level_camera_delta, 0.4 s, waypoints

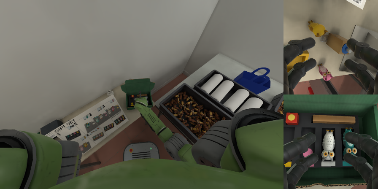R -2 777 430, 1 78 62, 99 -10 12, 42, tips 18 -29 147, 18 29 147, -18 29 147, -18 -29 147. L -655 732 -7, 28 87 41, 48 -50 72, 46, tips 18 31 147, 18 -31 146, -18 -31 147, -18 31 147. Base. Head -5 58. Camera 1658, 0 85 53, 100 0 0

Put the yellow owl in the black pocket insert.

R500500500500500500501t500500500i500500500m500500500r500500500 L507567510500500500499i500500500m500500500r500500500 B500500500
